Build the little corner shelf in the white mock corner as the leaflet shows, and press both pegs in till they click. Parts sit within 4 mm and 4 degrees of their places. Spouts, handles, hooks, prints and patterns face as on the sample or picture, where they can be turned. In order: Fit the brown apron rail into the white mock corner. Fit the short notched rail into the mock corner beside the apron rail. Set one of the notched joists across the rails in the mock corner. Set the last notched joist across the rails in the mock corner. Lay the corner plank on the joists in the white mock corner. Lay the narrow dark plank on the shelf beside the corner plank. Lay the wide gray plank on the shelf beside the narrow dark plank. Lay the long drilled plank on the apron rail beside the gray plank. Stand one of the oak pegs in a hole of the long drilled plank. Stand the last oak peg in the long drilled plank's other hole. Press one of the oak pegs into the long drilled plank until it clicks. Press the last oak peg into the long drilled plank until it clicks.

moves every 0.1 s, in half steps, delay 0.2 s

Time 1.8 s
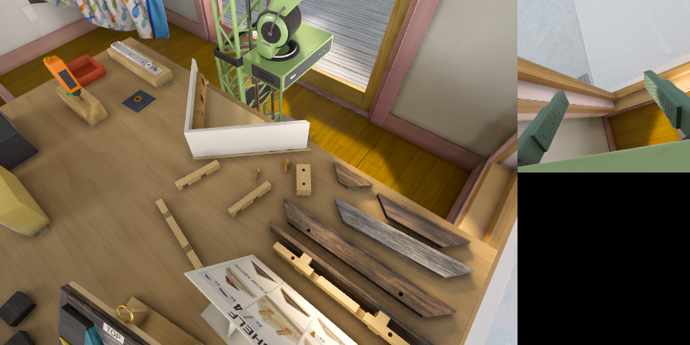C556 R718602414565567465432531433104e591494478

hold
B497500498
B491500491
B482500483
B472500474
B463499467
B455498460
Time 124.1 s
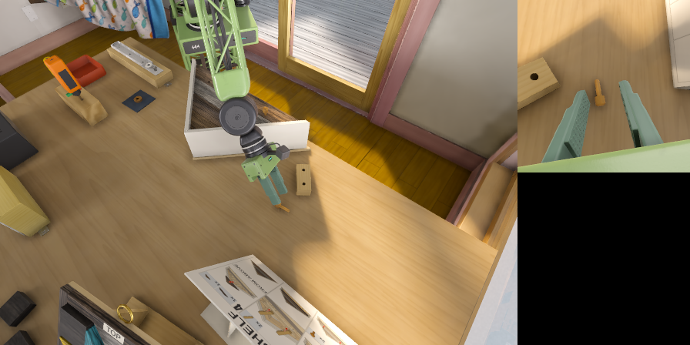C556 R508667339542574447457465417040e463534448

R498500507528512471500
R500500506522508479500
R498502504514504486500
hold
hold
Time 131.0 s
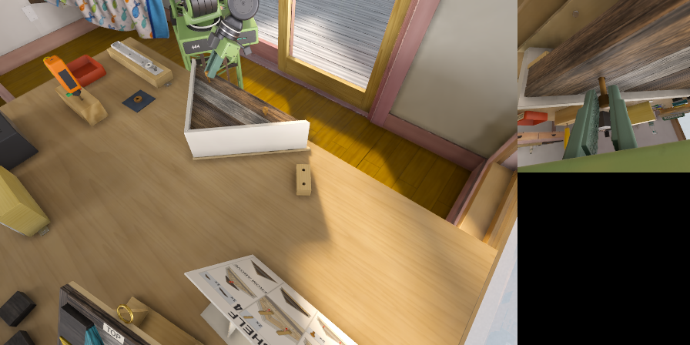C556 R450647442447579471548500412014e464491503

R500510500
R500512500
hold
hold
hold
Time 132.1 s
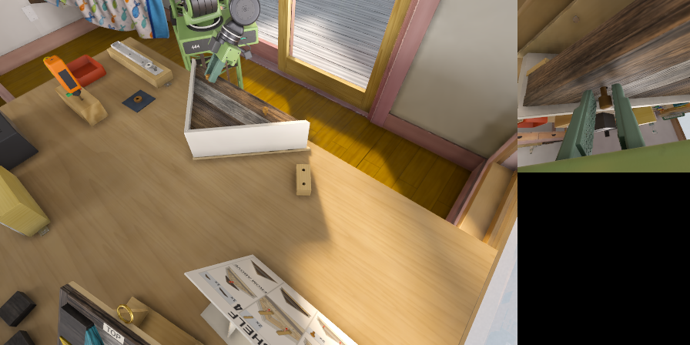C556 R450650442446579470548500412024e466493500

R502486499
R500468500
R500464497492496494500
R502470493484490487500
R504482492480488483500
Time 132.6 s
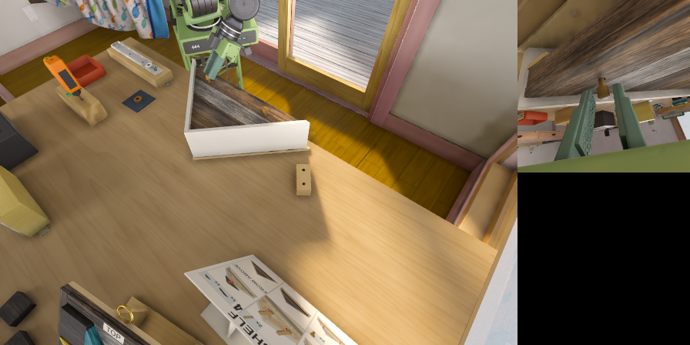C556 R450646442447579469548499413024e464491503

R505494493481488477500
R506502492482490473476
R506500495487492472500
R507502496491492471500
R506502498495494470500
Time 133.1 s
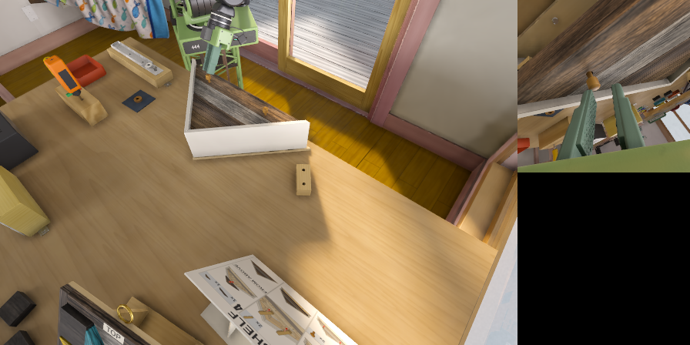C556 R452643440467581451554474420017e456485512

R506500498500496472500
R506502500504498473500
R506502500511498473500
R504502502516498473500
R502502506523498475500
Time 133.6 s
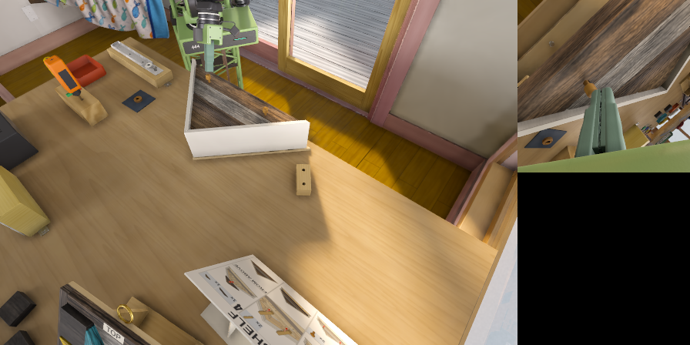C556 R453643440491586450548459422000e447483515

R502504506529496478500
R501502504531494481500
R502500506533494483500
R501500507529496491500
R497502505526496499500
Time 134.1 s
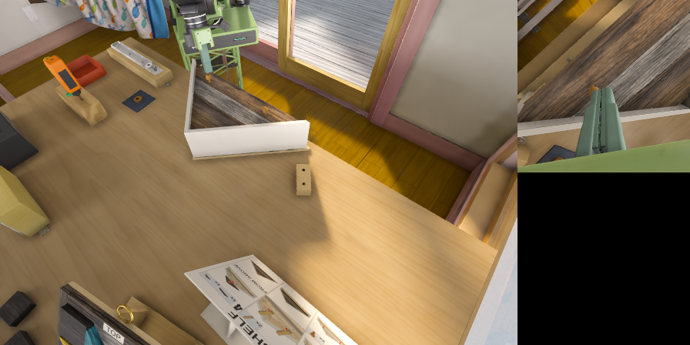C556 R454644441512596473543471414000e439482514

R495502507525494508500
R492502506521494516500
R493502504517496520500
R494500502510496518500
R494500500505498512500
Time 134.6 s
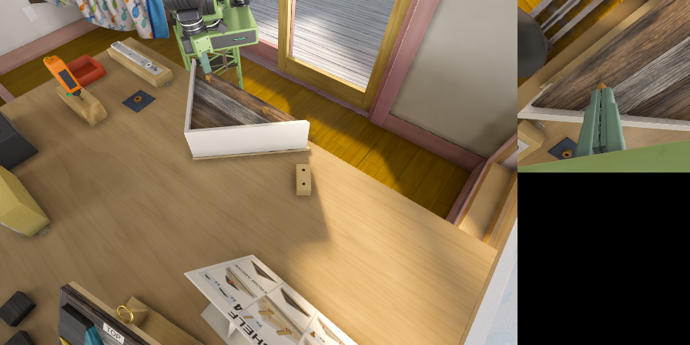C556 R453644443507600496547493412000e438484509

hold
hold
hold
hold
R500504500
R498510501
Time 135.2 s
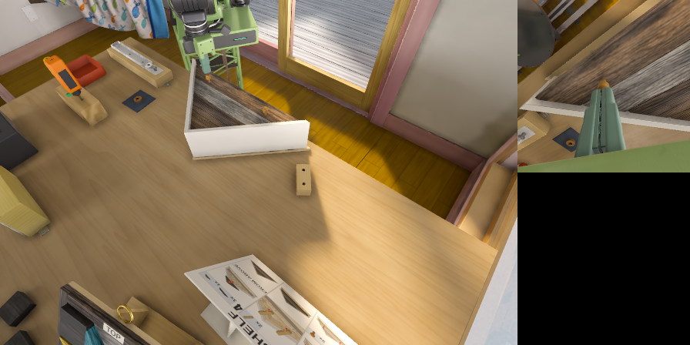C556 R452644443500600500548500412000e441485507

R500512500
R500512500
R501512502
R500510500
R500510500
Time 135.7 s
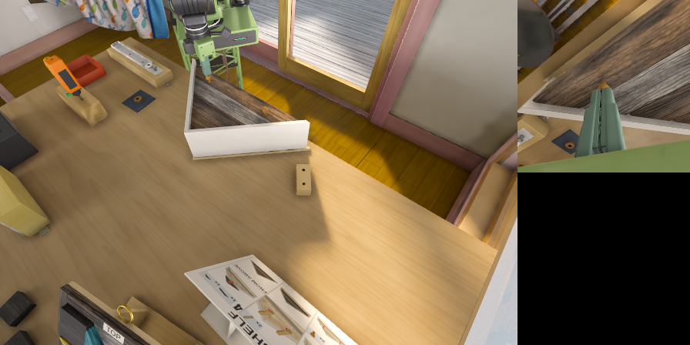C556 R452647443500600500548500412000e441486505

R500512500
R500514500
R500516500
R500518500
R500518500
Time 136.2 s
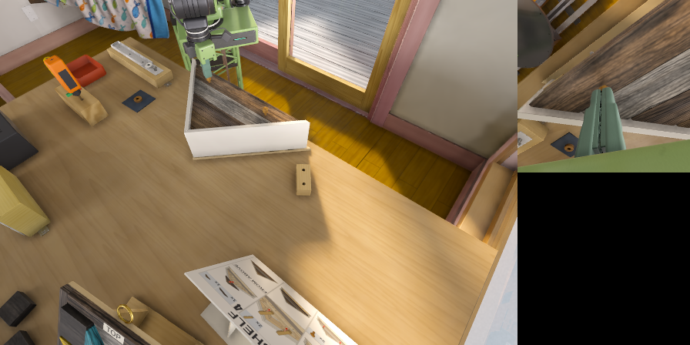C556 R452649443500600500548500412000e442487503

R500516500
R500518500
hold
hold
R500502500
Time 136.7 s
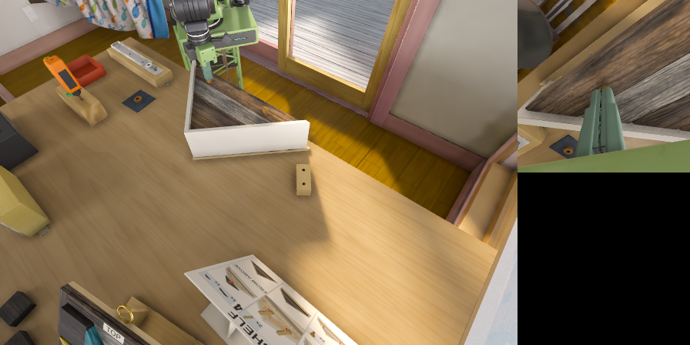C556 R452651443500600499548500412000e442488502

R503486497
R517470486
R534462469
R554476452
R567492440
R575500437
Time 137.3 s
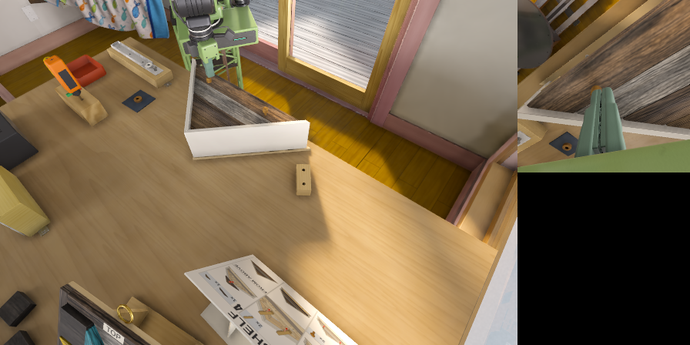C556 R456646440500600500548500412000e443487504

R575500437
R574500435
R575502434
R575500437
R573500438499498498500
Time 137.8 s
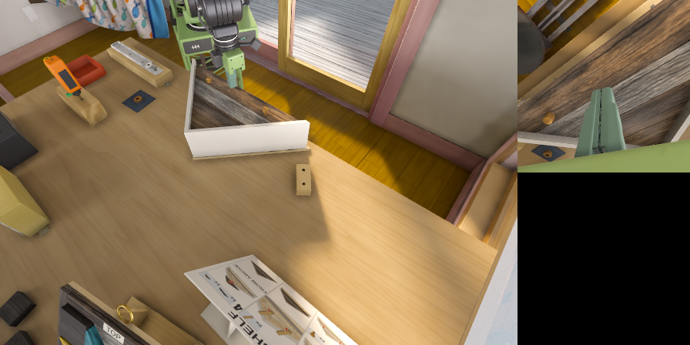C556 R475644423499600500548500412000e454493495

R564500443
R555500451
R541500465
R527500477
R511500488
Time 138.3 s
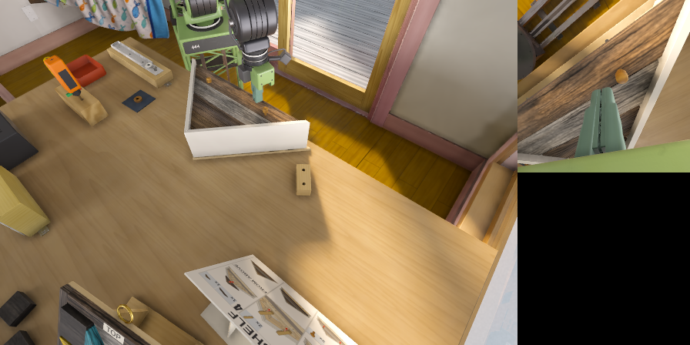C556 R494644407500600500549500413000e464501485

hold
hold
R500500500
hold
R500504500
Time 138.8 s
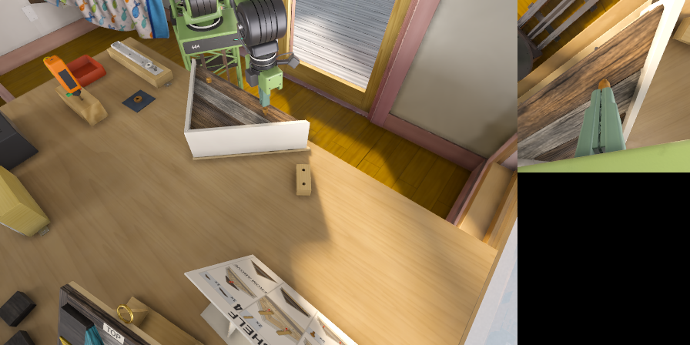C556 R498644403500600500549500413000e466503483

R500510500
R500512500
R500512500
R500510500
R500512500
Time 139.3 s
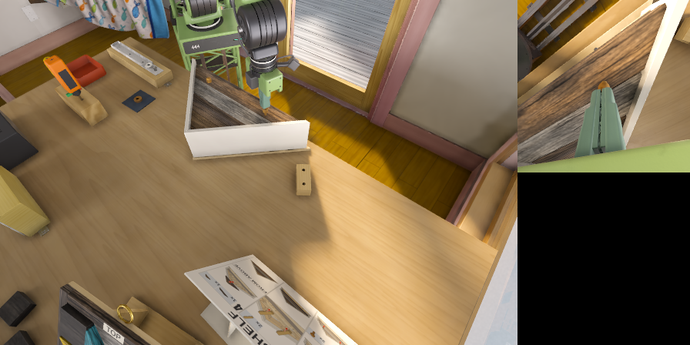C556 R498646403500600500549500413000e467504482

R500512500
R500512500
R500514500
R500518500
R500518500
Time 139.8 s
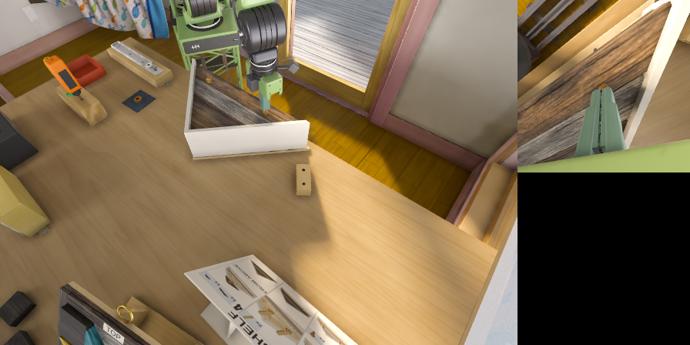C556 R498649403500600499549499413000e467505481

R500518500
R500518500
R500518500
hold
R500518500
hold
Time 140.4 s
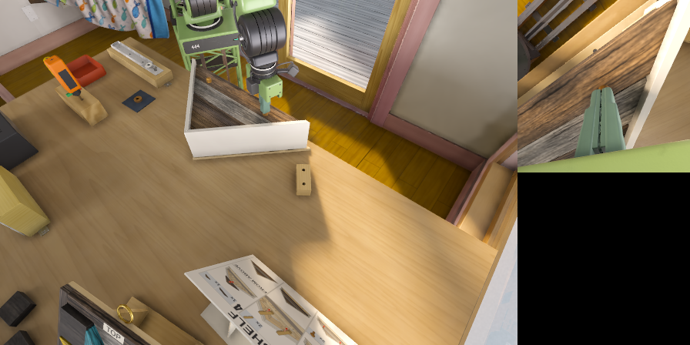C556 R498651403500600499549499413000e468506479

hold
R500504500
R500488500503500500540
R500460500502500499540
R500434500500500500540
R498420501500500500540
R500416500500500500540
R500424500500500500535
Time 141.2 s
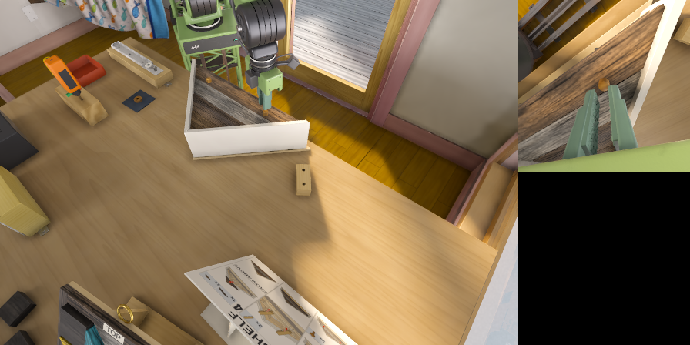C556 R498643403500600500549500413022e466503483

R502436499
R500456500
R500470500
R500486500
hold
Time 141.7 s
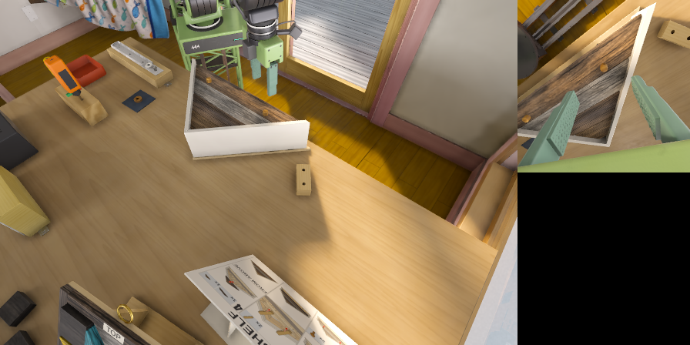C556 R498624403500600500549500413071e462496493

R500500500
hold
hold
hold
hold
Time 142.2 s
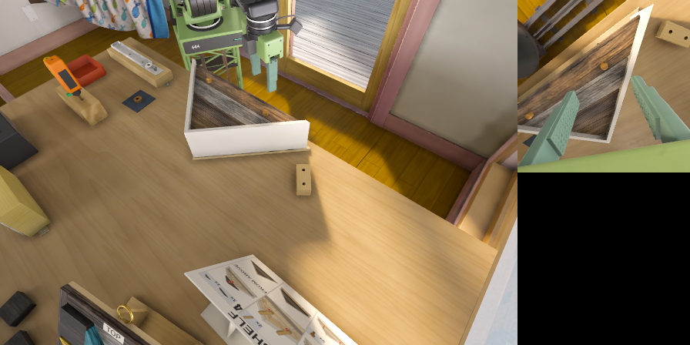C556 R498622403500600500549500413071e462496493

hold
hold
hold
hold
hold
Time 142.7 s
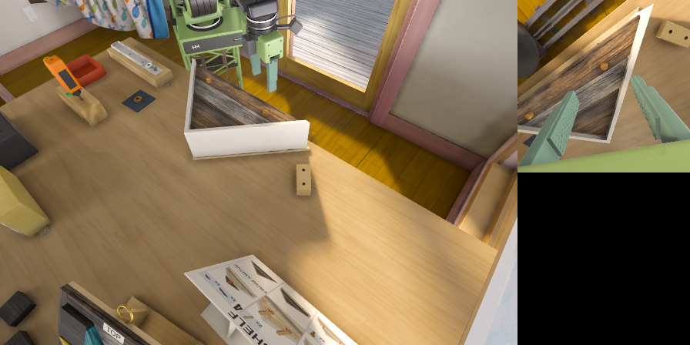C556 R498622403500600500549500413071e462496493

done
